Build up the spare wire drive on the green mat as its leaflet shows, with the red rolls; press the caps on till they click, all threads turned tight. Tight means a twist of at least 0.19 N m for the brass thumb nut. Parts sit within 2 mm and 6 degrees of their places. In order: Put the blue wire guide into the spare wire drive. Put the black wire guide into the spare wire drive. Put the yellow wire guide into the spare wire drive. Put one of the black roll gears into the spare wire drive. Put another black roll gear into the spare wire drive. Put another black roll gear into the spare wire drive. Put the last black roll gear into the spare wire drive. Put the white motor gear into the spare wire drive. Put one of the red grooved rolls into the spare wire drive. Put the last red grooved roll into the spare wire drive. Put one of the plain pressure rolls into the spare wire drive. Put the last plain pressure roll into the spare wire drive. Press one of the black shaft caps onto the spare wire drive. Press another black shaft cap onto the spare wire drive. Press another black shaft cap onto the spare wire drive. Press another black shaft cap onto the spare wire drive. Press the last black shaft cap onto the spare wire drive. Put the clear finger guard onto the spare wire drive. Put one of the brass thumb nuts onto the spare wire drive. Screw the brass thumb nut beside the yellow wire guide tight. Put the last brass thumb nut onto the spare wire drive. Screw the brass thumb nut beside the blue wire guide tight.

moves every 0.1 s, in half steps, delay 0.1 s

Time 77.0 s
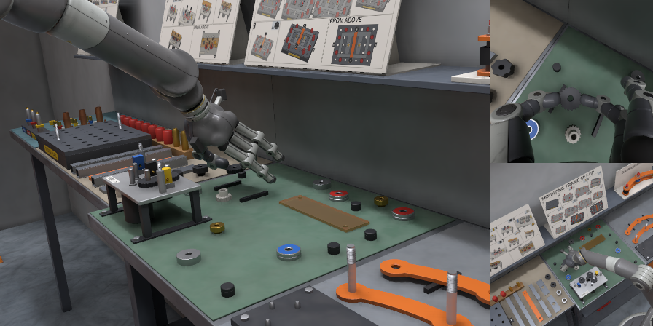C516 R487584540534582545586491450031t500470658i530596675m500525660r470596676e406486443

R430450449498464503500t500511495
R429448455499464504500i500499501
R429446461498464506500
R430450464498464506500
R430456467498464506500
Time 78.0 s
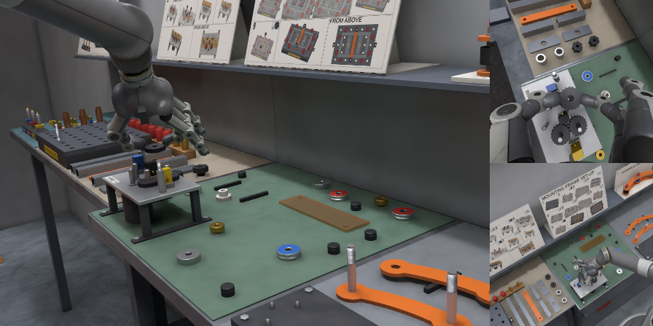C516 R448563517496584554599495514031t500470658i530595676m500525661r470595676e389473410

R458508472498476506500
R475512484496484505500
R487514493498492503500
R495510496
R498502499
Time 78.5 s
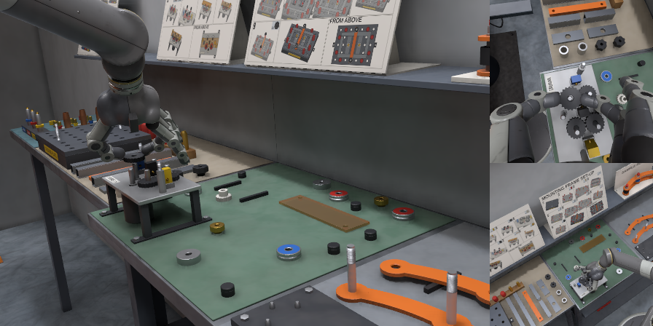C516 R439566511485585551596498530031t500470658i530595676m500525661r470595676e386473408

hold
hold
hold
R500502500
R501504498
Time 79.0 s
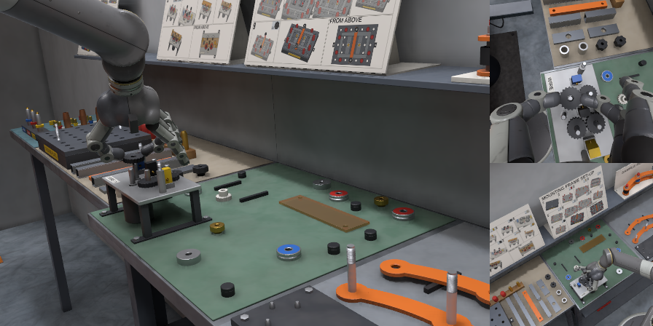C516 R439566511485584551596499529031t500470658i530595676m500525661r470595676e387473408

R503506500
R500510500
R500514500
R500516500
hold
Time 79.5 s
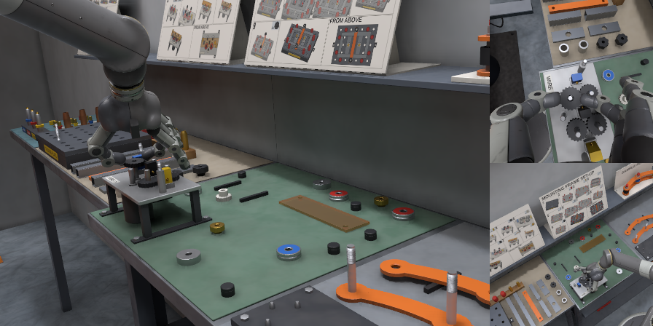C516 R440569511485584551596499529031t500470658i530595676m500525661r470595676e387473409

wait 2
R500500500
Rt500508497m500487494
Rt500503499m500495498
Rt500499500m500501500
Rt500498500m500502500
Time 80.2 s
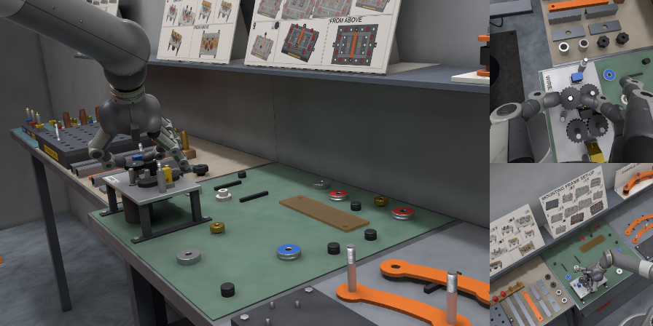C516 R440570511485584551596499529031t500470659i530595676m500525661r470595676e388473409

Rt500496500m500504500
Rt500498500i500510495m500505500r500510495
Ri500517491m500503499r500517491
Rt500501499i500517490r500517490
R500498500i500515490r500515490
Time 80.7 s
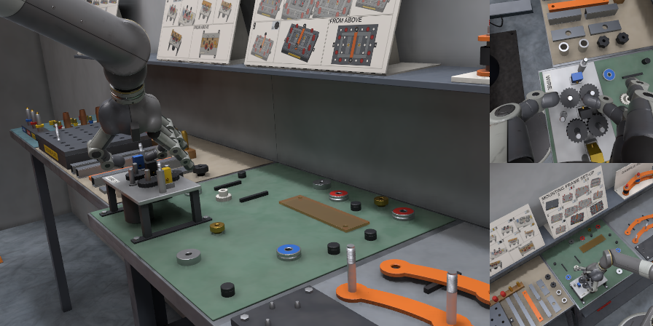C516 R440570511485584551596499529038t500468658i530607670m500529661r470607670e388473409

R500492500t500501500i500512491r500512491
R503484502500502500500i500511491r500510491
R514474505498508499500r500507494
R523472509494516498500i500504496r500504496
R537480514491524499500
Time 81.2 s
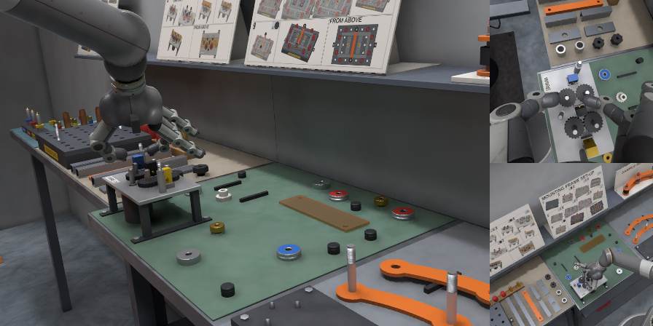C516 R442566512488585551597499525037t500469658i530623658m500529660r470621660e387473409

R548492520490528500500r500503497
R561498522488530499500r500504496
R568502522488532499500r500503497
R572510523487532501500
R576522521486532499500
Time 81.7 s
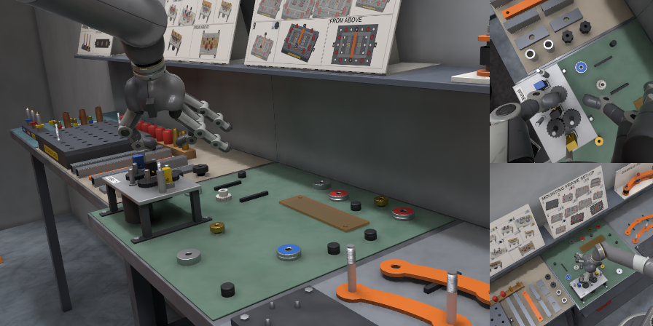C516 R458564517501590543600500497037t500469658i530624657m500529660r470621660e394474415

R569538518487532501500
R559548514490532500500r500503497
R553556512492532501500
R547558510492530501500e537522537
R539552508493526500500r500503497
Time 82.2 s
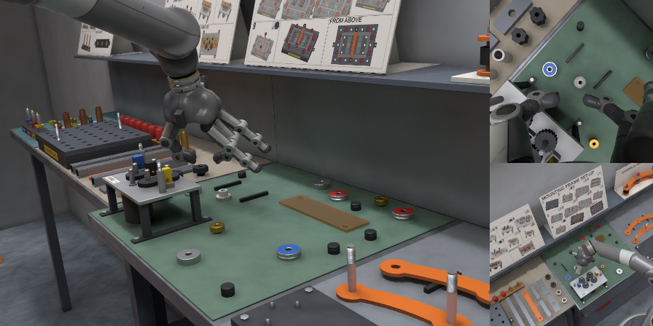C516 R475577521510595531595501467037t500469658i530624657m500529660r470619662e406480428

R531542505496522499500
R519530504497514500500r500503497
R512520501499508502500r500507494
R504510501500504500500
Rr500508493
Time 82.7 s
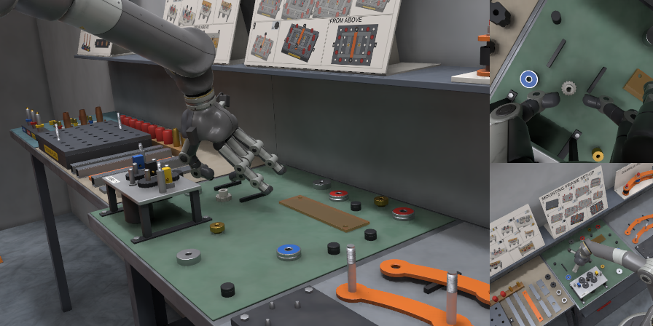C516 R482586522512596526589501454037t500469658i530624657m500529660r470620661e412484435

Rr500503497
hold
hold
R498504503t500505500m500495500
R496512505
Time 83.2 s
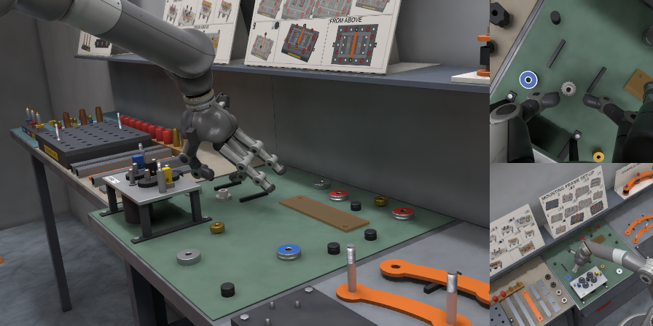C516 R482586522513596526588501453037t500469658i530624657m500529660r470624657e412484435

R497524508m500495500
R500530510t500500499i500500501m500498499r500499501
R501528508t500503498i500496504m500494497r500495504
R504518505t500499500i500500501m500499500r500500501
R502508501t500502499i500497503m500494498r500497502
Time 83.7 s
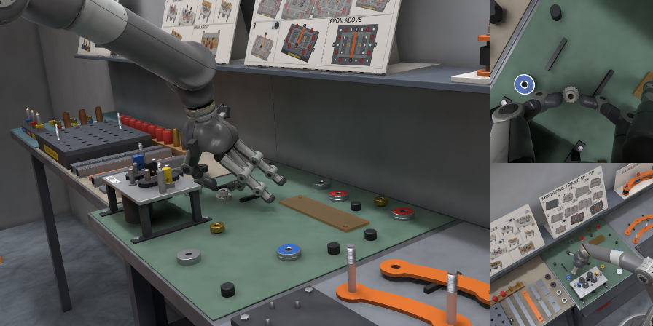C516 R482592524513596526589501454025t500474657i530623659m500522658r470622659e414486437

Rt500500501i500502498m500502502r500503498
hold
hold
Rt500504500m500496500
Rt500506500m500495500
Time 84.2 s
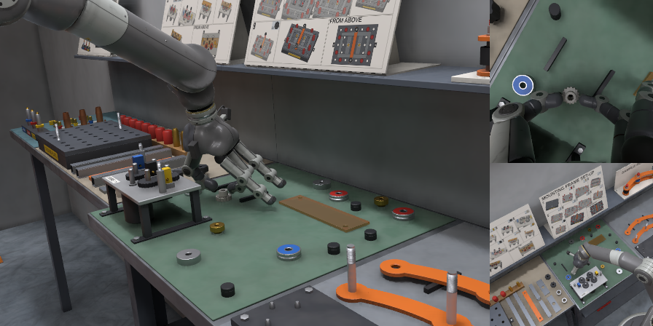C516 R482593524513596526588501453026t500474658i530622660m500523660r470624658e414486438

Rm500495500
Rt500504500m500495500r500501499
Rt500503500m500495500
Rt500503500m500495500
Rt500499500m500499500
Rt500502498i500502499m500495497r500500499
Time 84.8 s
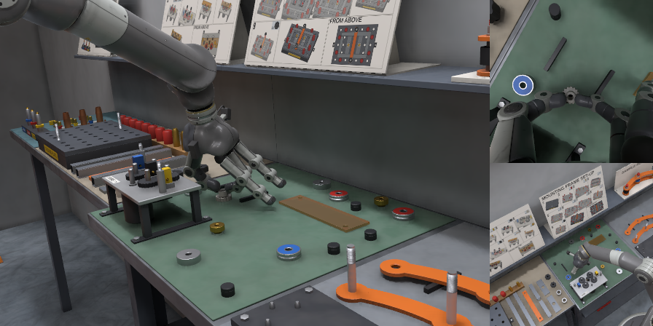C516 R482593524513596526588501453012t500480659i530622660m500516661r470623658e414486438

Rt500504497i500498502m500491495r500496503
Ri500495504m500492496r500495505
Rt500506497i500492506m500491496r500496503
R500498500t500507496i500493506m500490495r500497502
R500496500i500492506m500489494r500495504
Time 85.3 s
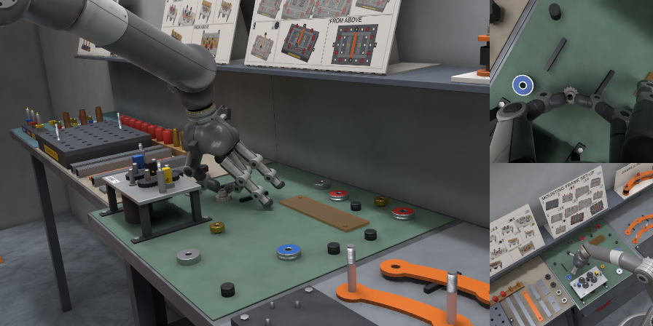C516 R482593524513596526588501453012t500479658i530616664m500515660r470616665e414486438

R500494500t500508496i500492505m500488494r500492505
R500492500
R498486499t500509495i500495503m500487493r500496502
R495480496500504500500i500492504m500486493r500493504
R489466487500510500500i500492505r500492505
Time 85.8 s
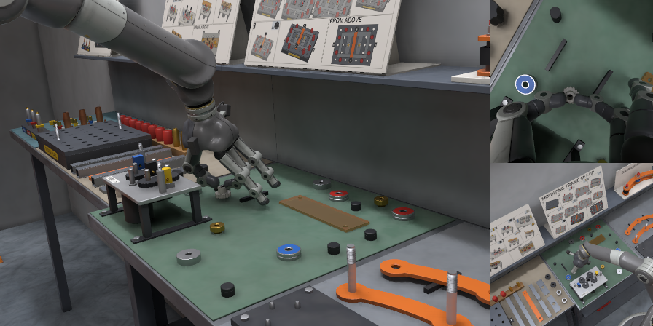C516 R482590524513596526588501453012t500479658i530607670m500515660r470607670e414486437

R482454480500516500500
R471442469500524500500t500510495i500494503r500495502
R462436460497530500500i500497501r500498501
R457428454497532500500
R454426454497530500500i500498500r500497501
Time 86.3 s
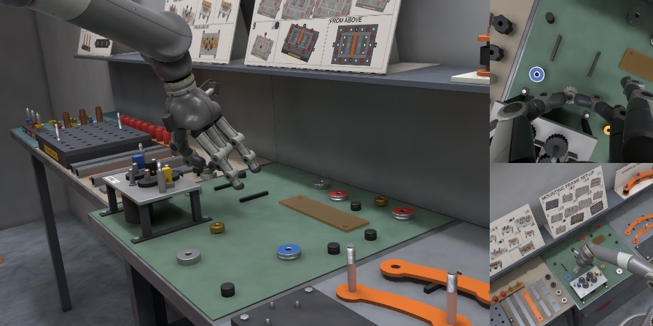C516 R474576516518596522576500435012t500480659i530597676m500515660r470599675e403480430

R449426455499530502500r500498501
R445430457499530502500
R434444462497532500500r500498500
R424462469496534502500
R418486477496534502500
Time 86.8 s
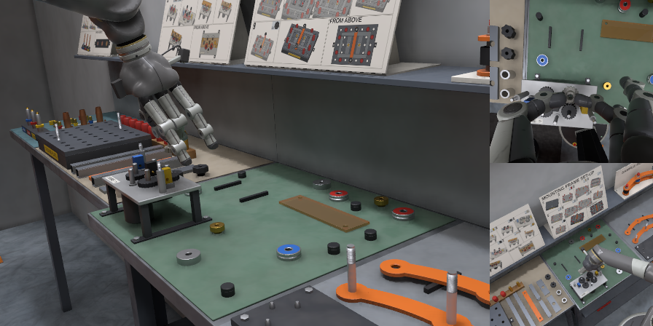C516 R459558504524596516554501416012t500480659i530595676m500515660r470595676e389474414

R420506484497532500500
R433522491499526502500
R448528494499520502500
R468526496499512502500
R483520500499506502500
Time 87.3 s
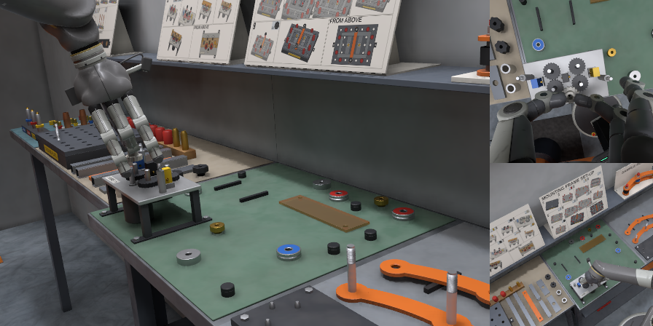C516 R441561501526596509531501405012t500480659i530595676m500515660r470594676e382472407

hold
hold
R500500500
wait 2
R498502499
R497506500
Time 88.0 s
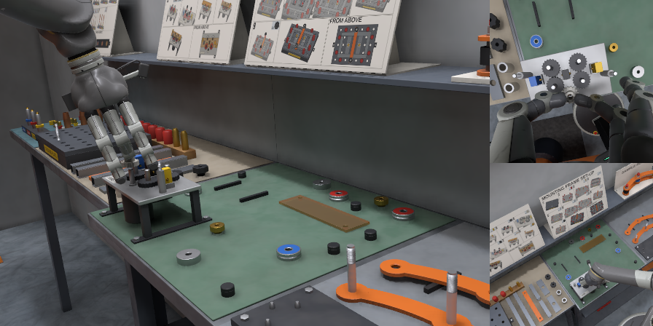C516 R440563501526596508530500404012t500480659i530595676m500515660r470594676e383472408

R497510500500500497500
R500512500
R500514500500500500500
R500514500
R500514500
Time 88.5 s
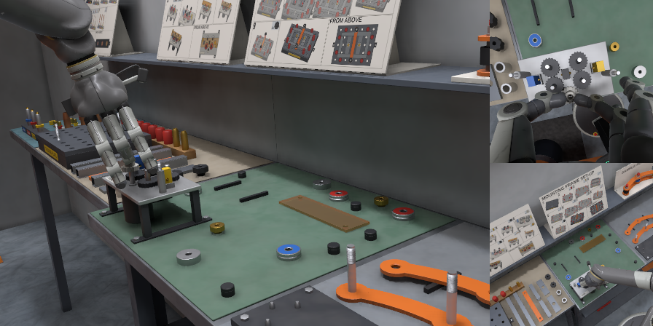C516 R439566501527596508530500405012t500480659i530595676m500515660r470594676e383472408

R500514500
R500516500
R500514500
hold
R500502500
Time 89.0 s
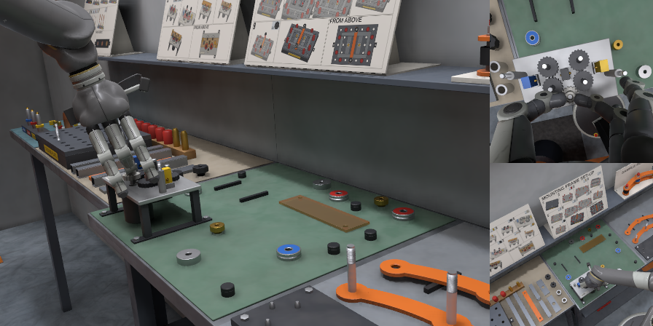C516 R439570501526596508530500404012t500480659i530595676m500515660r470594676e383473409

hold
hold
Rt500507496m500490495
Rt500502499m500496499
Rt500499500m500501500
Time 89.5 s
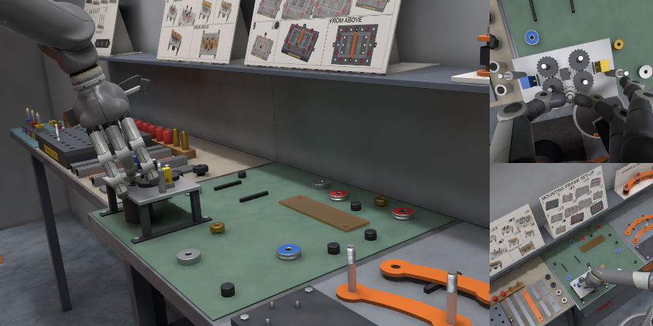C516 R439571501526596508530500404012t500480659i530595676m500515660r470594676e383473409

Rt500498500m500502500
Rt500496500m500504500
Rt500496500i500509496m500506500r500509496
Rt500498500i500516492r500519490
Rt500500499i500517491
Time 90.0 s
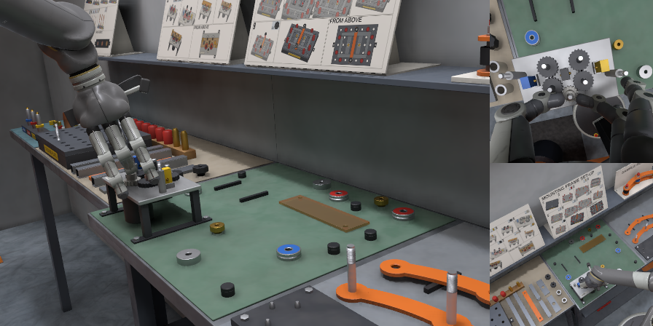C516 R440570501526596508530500404020t500476659i530599674m500519661r470599674e383473409

Ri500516489r500516489
Ri500514489r500513490
R500498500i500511491r500511492
R500492500i500507494
R503482500r500503498
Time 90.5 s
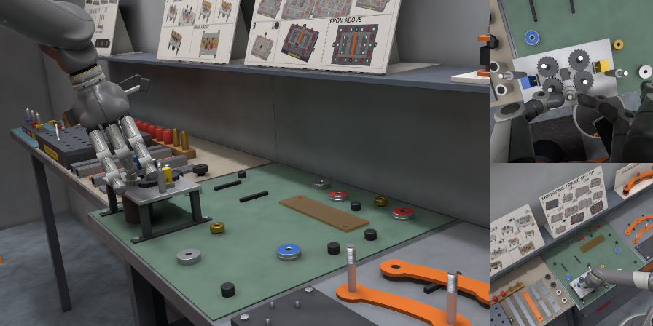C516 R440570501526596508530500404021t500477658i530622659m500521661r470623658e383473409

R511468495500500497500i500502499r500501499
R524458490501498496500
R551460485500496493500
R575472482501496491500r500502498
R589494483501494491500r500503497
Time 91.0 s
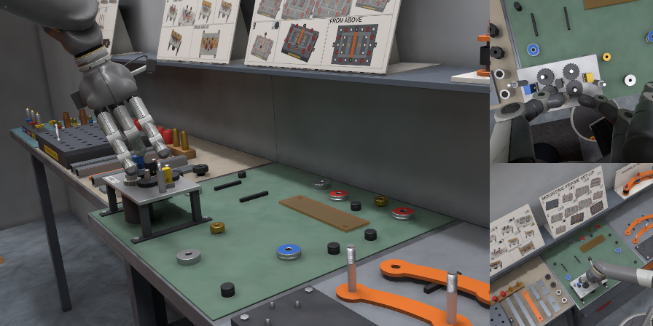C516 R448561498530595509532499405021t500477658i530625657m500521661r470622659e382472407

R592512485501494488500
R592526493501494488500
R589538500503492490500
R587546509501490491500
R584550514501492491500
